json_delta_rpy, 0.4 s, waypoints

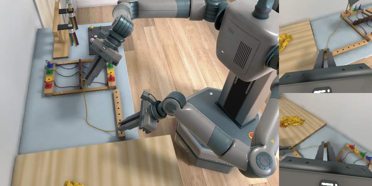R 799 -160 938, 75 16 -64, 21 -98 0, 12. L 753 40 828, 61 -43 -67, -57 -82 0, 13. Base. Camera 981 554 1723, -33 -54 -77, -86 51 1

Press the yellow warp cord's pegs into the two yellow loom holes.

{"right": {"position": {"x": 22.9, "y": -54.2, "z": 11.2}, "rotation": {"roll": -0.3, "pitch": 1.4, "yaw": -7.1}, "grip": 0.00}, "left": {"position": {"x": -24.9, "y": -60.5, "z": 79.8}, "rotation": {"roll": 0.0, "pitch": 0.1, "yaw": -6.0}, "grip": 0.00}}
